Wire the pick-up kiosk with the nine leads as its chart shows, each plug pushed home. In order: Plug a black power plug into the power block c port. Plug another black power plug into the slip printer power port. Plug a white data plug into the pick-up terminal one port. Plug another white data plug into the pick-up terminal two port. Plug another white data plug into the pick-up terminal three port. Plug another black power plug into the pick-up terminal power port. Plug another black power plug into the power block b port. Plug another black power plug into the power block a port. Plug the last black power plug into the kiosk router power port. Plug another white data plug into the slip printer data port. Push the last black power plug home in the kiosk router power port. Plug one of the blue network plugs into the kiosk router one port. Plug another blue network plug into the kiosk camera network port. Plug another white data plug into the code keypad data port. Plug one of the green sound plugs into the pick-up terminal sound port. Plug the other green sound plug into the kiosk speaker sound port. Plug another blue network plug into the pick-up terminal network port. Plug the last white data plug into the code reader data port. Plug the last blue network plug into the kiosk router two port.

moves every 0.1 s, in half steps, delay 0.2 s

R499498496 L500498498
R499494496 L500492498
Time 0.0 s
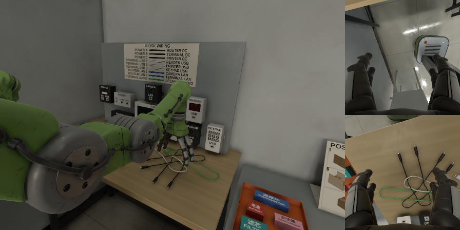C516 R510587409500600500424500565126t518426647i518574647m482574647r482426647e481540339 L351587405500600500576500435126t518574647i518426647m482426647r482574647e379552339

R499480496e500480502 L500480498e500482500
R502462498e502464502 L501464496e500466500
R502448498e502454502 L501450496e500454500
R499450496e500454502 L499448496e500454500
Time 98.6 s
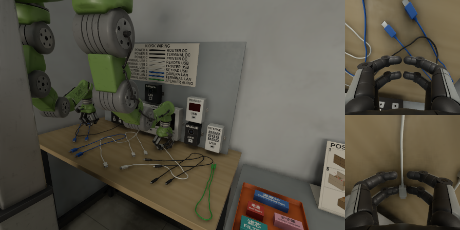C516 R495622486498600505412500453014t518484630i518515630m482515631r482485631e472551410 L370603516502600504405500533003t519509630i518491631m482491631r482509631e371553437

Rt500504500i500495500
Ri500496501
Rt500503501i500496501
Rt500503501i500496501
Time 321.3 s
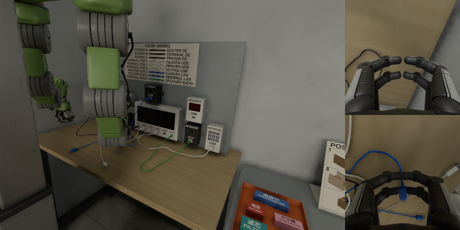C516 R439610465495600502461500408000t519494628i518504628m482514629r482486630e456560388 L327603522502600504405500532003t519510631i518490630m482490630r482509631e357546449

R566496512500586498500
R567496514502586498500
R568498517500586498500
R569498525500586500500
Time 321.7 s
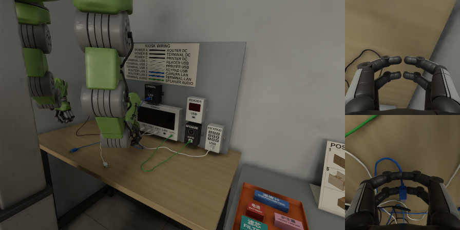C516 R455610468498600504410500456000t519495628i518504628m482514629r482486630e458560389 L327603522502600504405500532003t519510631i518490630m482490630r482509631e357546449

R571498533500586500500
R574496547500584500500
R575496559500580498500
R568496563502560498500
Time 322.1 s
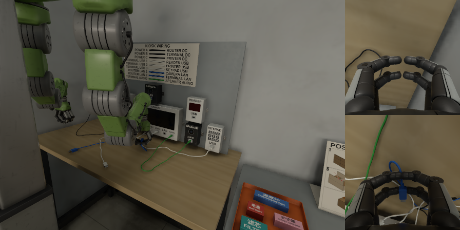C516 R470610476500600504402499518000t519495628i518504628m482514629r482486630e462559397 L327603522502600504405500532003t519510631i518490630m482490630r482509631e357546449

R557498561502538500500
R547498555502518500500
R538498551502506500500
R528500541
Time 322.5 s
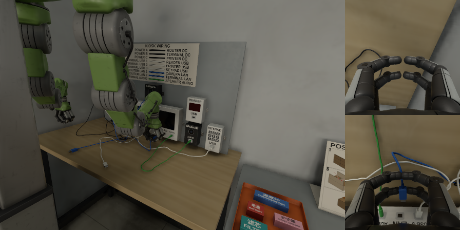C516 R482610487501600503412500547000t519495628i518504628m482514629r482486630e467553411 L327603522502600504405500532003t519510631i518490630m482490630r482509631e357546449

R519500529
R509500512
R503498503
hold
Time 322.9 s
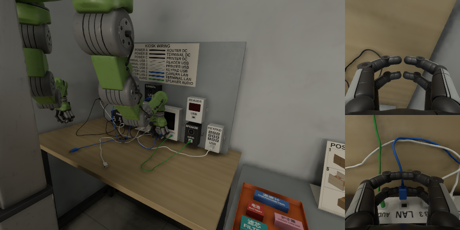C516 R487610496502600503412500548000t519495628i518504628m482514629r482486630e469549418 L327603522502600504405500532003t519510631i518490630m482490630r482509631e357546449

hold
hold
hold
R502498502
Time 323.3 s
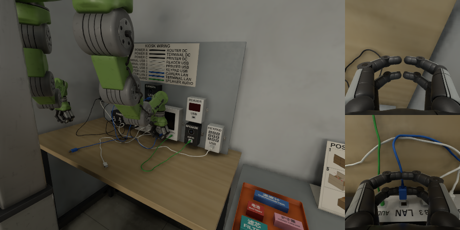C516 R487610496502600504412500548000t519495628i518504629m482514629r482486630e469549418 L327603522502600504405500532003t519510631i518490630m482490630r482509631e357546449

R503498505
R504498507
R503498505
R503498505
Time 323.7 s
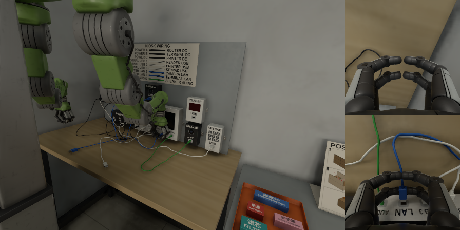C516 R487610497502600504412500548000t519495628i518504629m482514629r482486630e470548419 L327603522502600504405500532003t519510631i518490630m482490630r482509631e357546449

R505500505
R505498505
R506498507
R505498505
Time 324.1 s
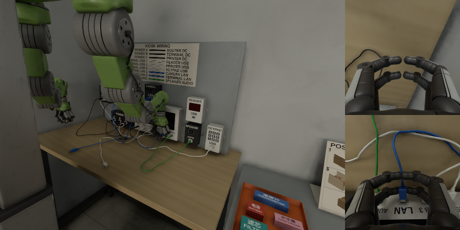C516 R488610499502600504412500548000t519495628i518504629m482514629r482486630e470547421 L327603522502600504405500532003t519510631i518490630m482490630r482509631e357546449

R505496505
R506496509502500500500
R509496510
R509496510
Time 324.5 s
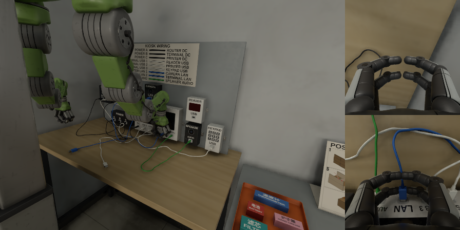C516 R489610500502600504412500548000t519495628i518504629m482514630r482486630e471546422 L326603521502600504405500532003t519510631i518490630m482490630r482509631e357546449

R509494510
R509492512
R511492514 L502498500
R511492514
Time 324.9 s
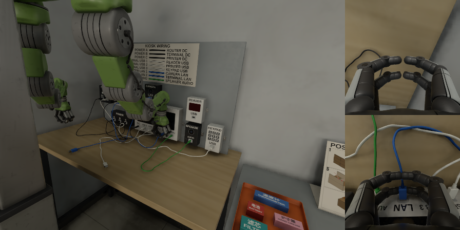C516 R489610501502600504412500548000t519495628i518504629m482514630r482486630e471545424 L326603521502600504405500532003t519510631i518490630m482490630r482509631e357546449

hold
hold
hold
R503496503t499515489i500476480m500472480r500528480
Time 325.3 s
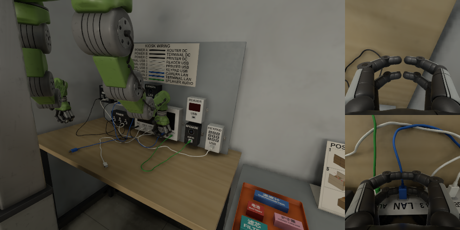C516 R490610502502600504412500548000t519495628i518504629m482514630r482486630e472544424 L326603522502600504405500532003t519510631i518490630m482490630r482509631e357546449

R502498500t499504496i500490492m500484491r500516490
R502498498t500491501i500509500m500500499r500500499
Rt500486503i500516502m500506501r500494501
Rt500485503i500519503m500507501r500493501
Rm500506501r500493501
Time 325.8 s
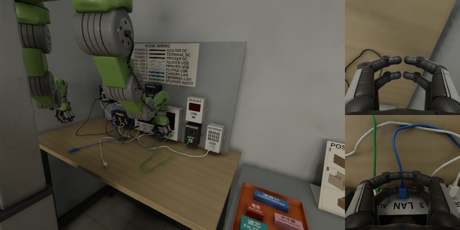C516 R490610502502600504412500548001t519490628i518507628m482515630r482486630e471545424 L327603522502600504405500532003t519510631i518490630m482490630r482509631e357546449

Rt500498500i500505501r500497500
R499496496i500499500m500504501
R497486495i500498500r500501500
R494478491
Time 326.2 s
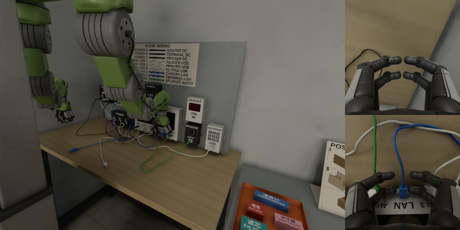C516 R490610502502600504412500548027t518479631i518522631m482519630r482479631e471545424 L327603522502600504405500532003t519510631i518490630m482490630r482509631e357546449

R489474480m500501500
R484476465500498498500t500499500i500501500r500499500
R476482448500486500500m500499500r500499500
R466488434500468500500t500503500i500497500m500497500r500503500
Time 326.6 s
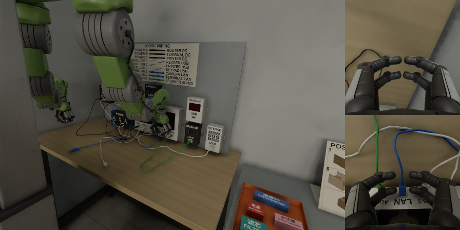C516 R488605498502600505412500547024t518480631i518520631m482522631r482480631e470547420 L326603522502600504405500532003t519510631i518490630m482490630r482509631e357546449

R464496430498442500500t500505500i500495500m500495500r500505500
R465500436498420500500t500505500i500495500m500495500r500505500
R471502445498410500500t500504500i500495500m500495500r500505500
R473502453500408500500i500495500m500495500r500505500
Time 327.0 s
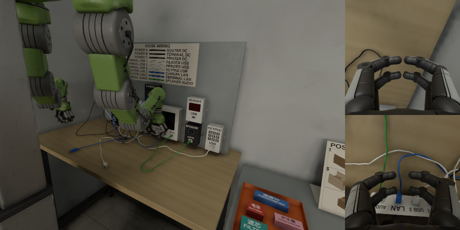C516 R481604487501600505402500519019t518483631i518517631m482519631r482483631e466554407 L327603522502600504405500532003t519510631i518490630m482490630r482509631e357546449

R475502461500410500500t500502500i500495500m500495500r500505500
R477502464498410498500t500503500i500495500m500495500r500505500
R478502468498410498500t500504500i500497500m500496500
R477502472500410500500t500504500
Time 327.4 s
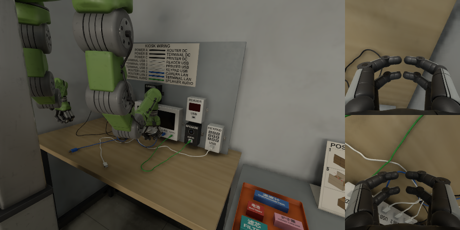C516 R475604477498600505415501447009t518486631i518511631m482512631r482489631e464556399 L327603522502600504405500532003t519510631i518490630m482490630r482509631e357546449

R476500475500410500500t500503498i500494497m500494497r500506497
R474500477500410500500t500501500i500499500m500499500r500500499
R472502478500410500500i500501500r500499500
R470502478500410500500t500500501
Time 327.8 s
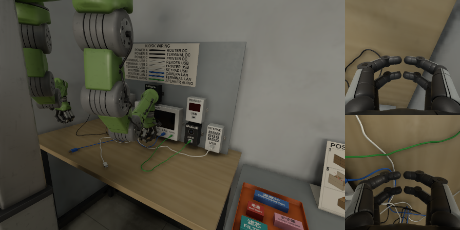C516 R470604472496600503457501410001t518490630i518508630m482508630r482493630e462556395 L327603522502600504405500532003t519510631i518490630m482490630r482509631e357546449

R468500478498410500500
R466500479498408500500
R464502477500410500500
R462502476500410502500
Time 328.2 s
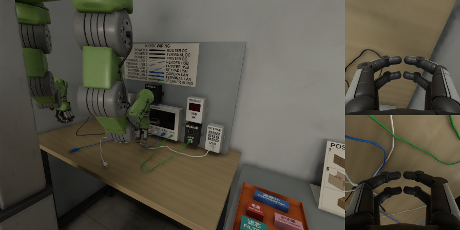C516 R463605468496600498530500405003t518490631i518510630m482509631r482491630e460555392 L327603522502600504405500532003t519510631i518490630m482490630r482509631e357546449

R459500474500410502500
R457500473500410500500
R454500469500410500500
R453502466500410500500t500497500i500502500m500503500r500497500
